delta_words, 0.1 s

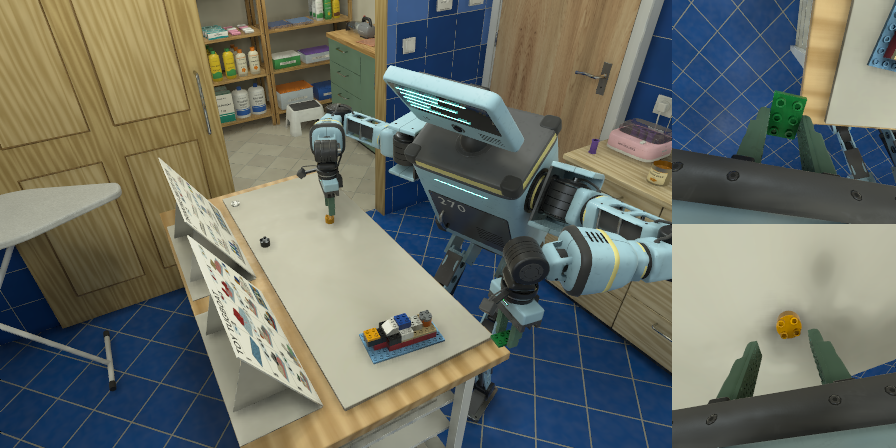R -63 847 1296, 0 100 0, -21 0 98, 51. L 328 785 670, -1 100 0, -31 0 95, 31. Base. Camera 1764, -3 58 82, 100 5 0

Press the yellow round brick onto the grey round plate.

R left 4 down 5 away 10 tipaway 0 L right 0 close 31 B500500500
